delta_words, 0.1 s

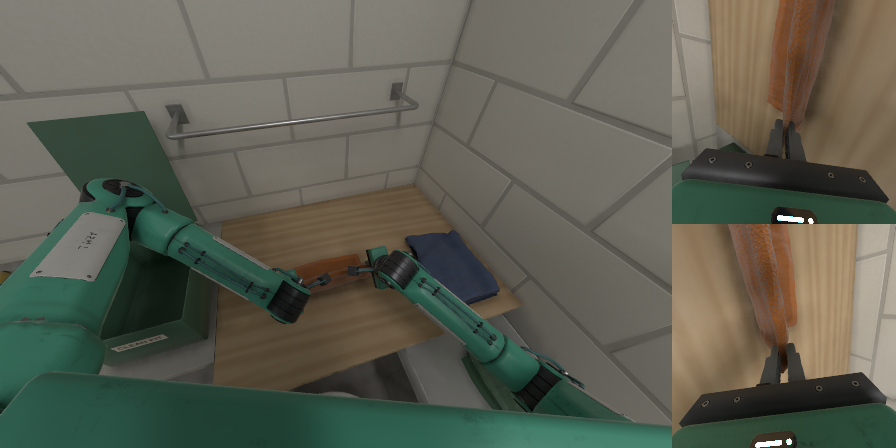R 108 623 402, -17 80 58, -23 -60 77, 10. L -134 625 328, -17 80 57, 22 59 -77, 5. Base. Camera 1553, 0 73 69, 100 0 0

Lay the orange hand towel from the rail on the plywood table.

R right 6 down 22 near 20 tipnear 2 tipright 1 close 5 L right 6 down 23 near 20 tipnear 2 tipright 1 close 5 B500500500
